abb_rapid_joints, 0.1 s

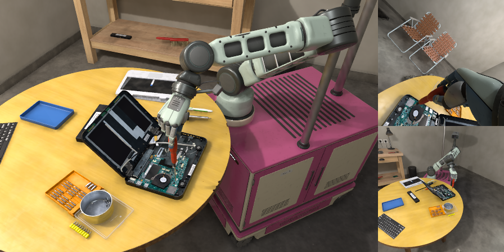R joints 70 -48 74 115 80 56 -61, 696 300 954, 12 1 -99, 78 62 10, 3, tips 14 33 104, 16 62 108, 3 35 53, -8 32 49, -18 32 45. Camera 916 862 1523, -32 -68 -66, -91 42 0
MoveAbsJ [70.5,-47.9,73.7,114.9,79.9,56.0,-61.1], vmax, fine, tool0;
g_MoveTo 3.2;
Set_thumb [13.8,32.7,104.0];
Set_index [15.9,61.9,107.8];
Set_middle [3.3,35.1,53.3];
Set_ring [-8.1,31.8,49.4];
Set_little [-17.6,32.0,45.4];

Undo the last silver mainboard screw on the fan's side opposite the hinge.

MoveAbsJ [70.8,-59.9,69.0,112.2,70.4,55.8,-30.8], vmax, fine, tool0;
g_MoveTo 0.0;
Set_thumb [14.8,44.8,99.5];
Set_index [15.9,49.7,105.8];
Set_middle [3.9,34.4,52.9];
Set_ring [-8.3,31.7,49.7];
Set_little [-17.1,32.0,45.4];
